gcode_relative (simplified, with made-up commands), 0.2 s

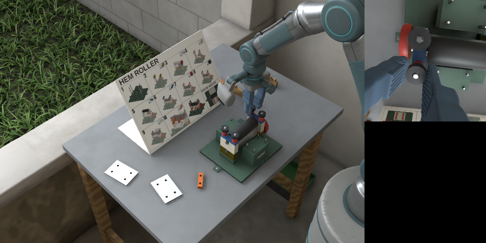R 537 -3 151, 0 0 -100, 7 100 0, 24. Base. Camera -177 817 1189, 56 -42 -72, -62 -78 -3

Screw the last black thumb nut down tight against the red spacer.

G91 G1 X1.4 Y1.2 Z0.0 A0.0 B-0.3 C-6.8 S35.0
